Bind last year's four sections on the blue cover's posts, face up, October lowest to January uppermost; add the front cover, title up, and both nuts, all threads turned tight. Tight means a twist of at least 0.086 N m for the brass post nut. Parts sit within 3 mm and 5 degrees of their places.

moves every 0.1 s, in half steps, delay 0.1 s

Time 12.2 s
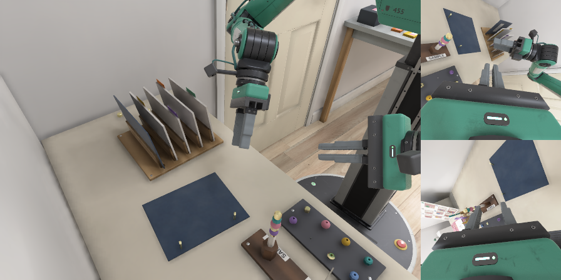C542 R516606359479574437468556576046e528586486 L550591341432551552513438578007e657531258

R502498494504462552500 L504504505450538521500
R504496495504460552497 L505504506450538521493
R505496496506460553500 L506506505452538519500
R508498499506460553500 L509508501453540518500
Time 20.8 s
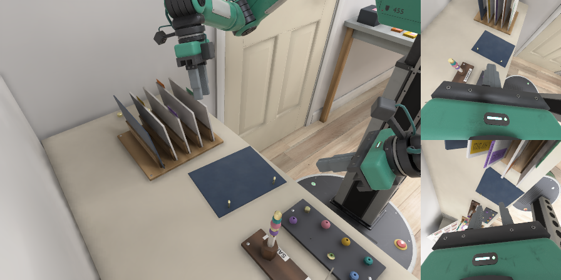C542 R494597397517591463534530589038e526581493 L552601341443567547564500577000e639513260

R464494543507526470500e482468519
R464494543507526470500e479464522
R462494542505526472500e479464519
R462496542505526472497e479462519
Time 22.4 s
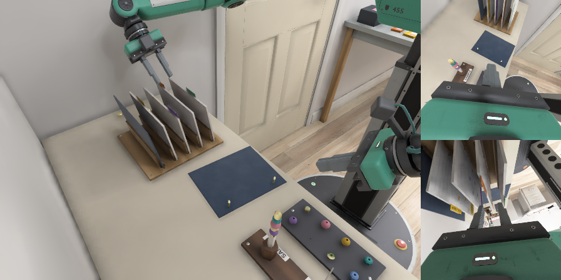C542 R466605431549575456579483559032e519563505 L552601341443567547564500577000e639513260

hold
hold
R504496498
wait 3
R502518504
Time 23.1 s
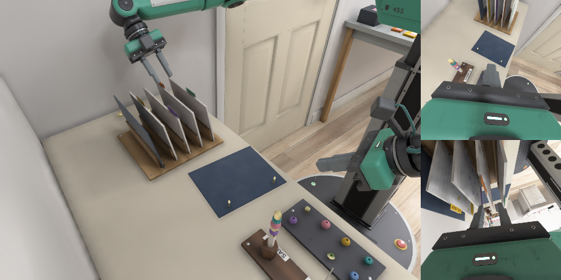C542 R466605430549575456579483559032e519563505 L552601341443567547564500577000e639513260

R501540506
R503556507501500498500
R504558508
R505552506502500501500
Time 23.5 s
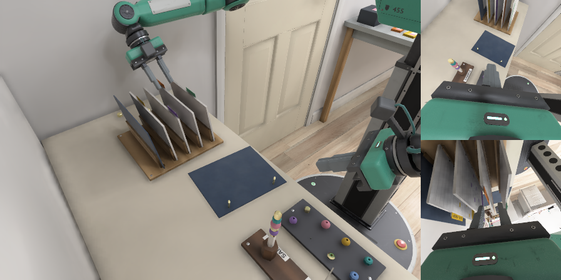C542 R466612431549575456579482559032e519566503 L552601341443567547564500577000e639513260

R508542506
R508522503
hold
hold
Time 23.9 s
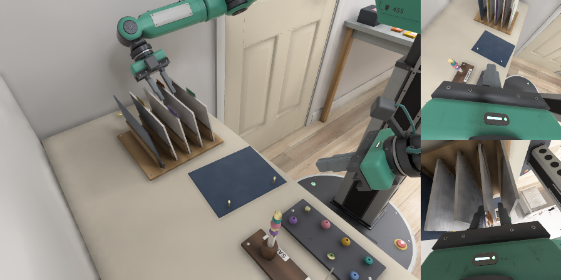C542 R467621432549575457579482559032e521568502 L552601341443567547564500577000e639513260

R503498500500500500468
hold
hold
hold
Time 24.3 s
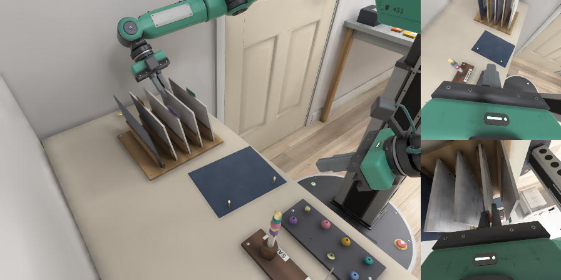C542 R467622432549575457579482559005e521569502 L552601341443567547564500577000e639513260

hold
hold
R500476497
R497452493
R504428478
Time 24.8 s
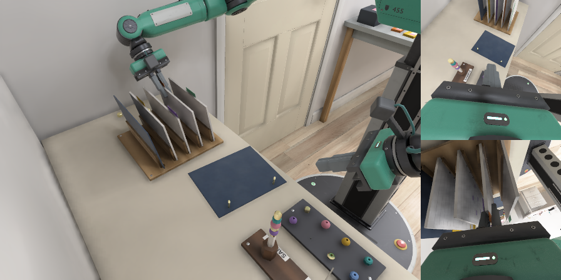C542 R466619432549576457579482559005e521568502 L552601341443567547564500577000e639513260

R516416457
R534422436
R547436421
R555448414
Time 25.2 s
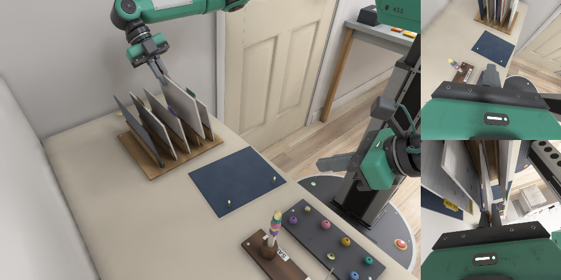C542 R470604422549576457579482558005e518566502 L552601341443567547564500577000e639513260

R556446412
R556446412
R556448412
R557448413500500497500
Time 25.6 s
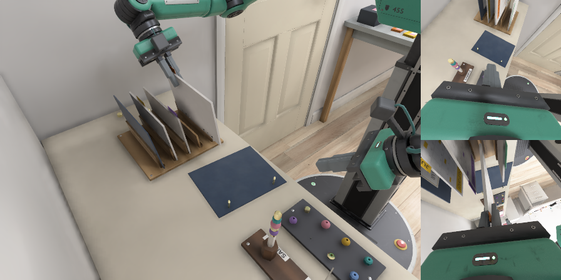C542 R481593404549576457579482558005e517568497 L552601341443567547564500577000e639513260

R561452416498502496500
R561466428495512489500
R562484448494522481500
R555502475495530477500
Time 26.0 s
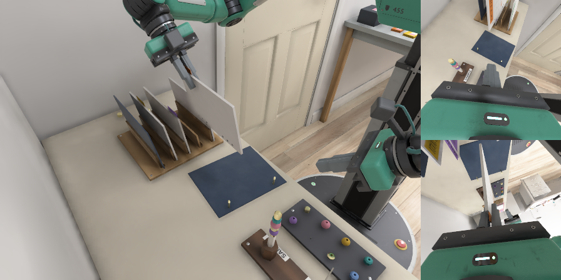C542 R495585386550572452582477552005e517574488 L552601341443567547564500577000e639513260

R542514496496532475500
R535520506494530474500
R535522506493530475500
R535524506493530475500
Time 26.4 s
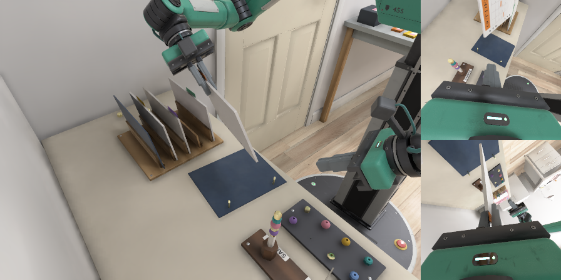C542 R502589386550562439586465536005e524578493 L552601341443567547564500577000e639513260

R535524506495530477500
R534524507496530475500
R533522506494530474500
R533522506493530475500
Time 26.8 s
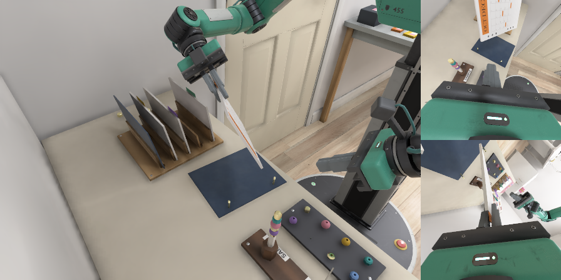C542 R509594387545551427585451519005e536584501 L552601341443567547564500577000e639513260

R533524506495530477500
R534524507495530477500
R533524509493530475500
R531522508493530475500
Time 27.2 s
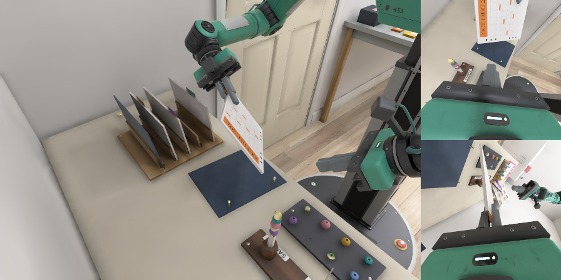C542 R515599389536540416577437503005e552588507 L552601341443567547564500577000e639513260

R531524508495532477500
R531524508495532477500
R530526509495530477500
R529528508493530475500
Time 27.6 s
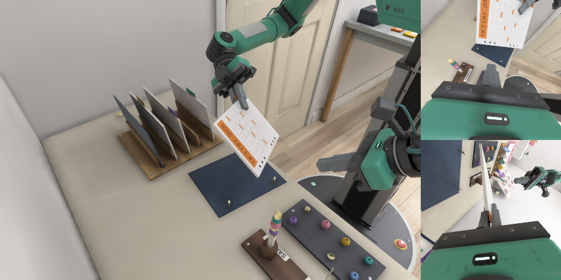C542 R522605391520531407562423488005e574592511 L552601341443567547564500577000e638513260

R523532509493530475500
R517538507493530475500
R510546507496530475500
R501554506496530475500
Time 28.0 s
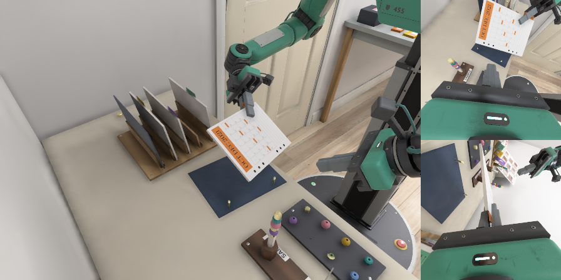C542 R525613392504525403543412479005e591594509 L552601341443567547564500577000e638513260

R492562504495530477500
R485570504495530477500
R480568503494528478500
R483554503496522482500
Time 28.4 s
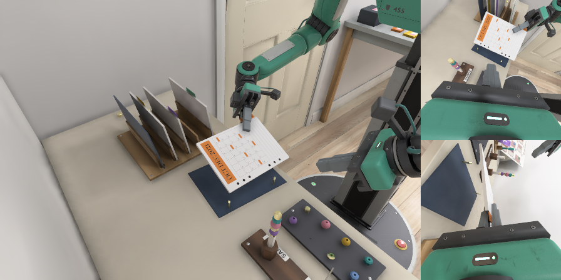C542 R522626393489522403525406476005e599596504 L552601341443567547564500577000e638513260

R489538502498516489500
R496518502499508494500
hold
hold
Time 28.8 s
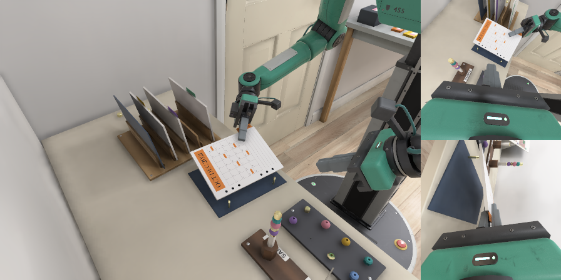C542 R520633393481522404515404475005e604599498 L552601341443567547564500577000e638513260

hold
hold
hold
R499498502
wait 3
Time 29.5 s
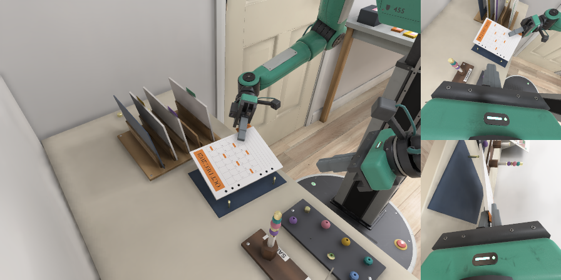C542 R520633393481522404515404475005e604599499 L552601341443567547564500577000e638513260

R506504492
R510510483497500500500
R510512483
R505508489498500499500
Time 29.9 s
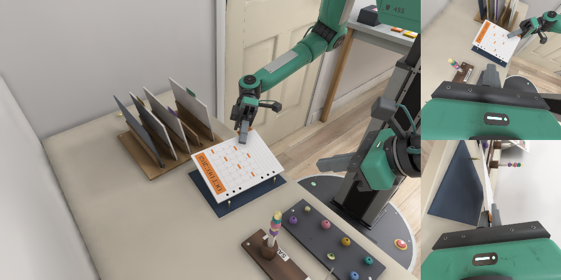C542 R521634391481521404515404476005e604600497 L552601341443567547564500577000e638513260

R504508495
R503508500
R503508502
R502508501
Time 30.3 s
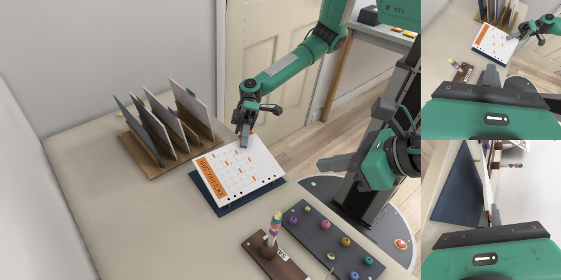C542 R521637390482521404515404476005e605600495 L552601341443567547564500577000e638513260

R502510501
R500510503
R500506503
hold
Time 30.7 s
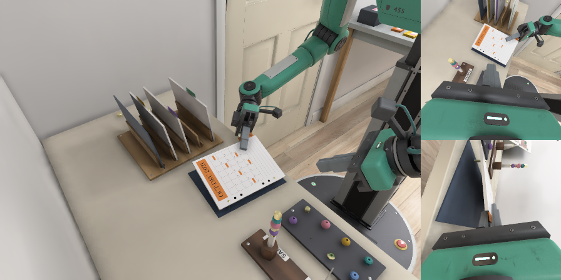C542 R521639390482521404515404477005e605601494 L552601341443567547564500577000e638513260

hold
hold
R503498500506500502527
R503498500513500507540
R504500498519500511540
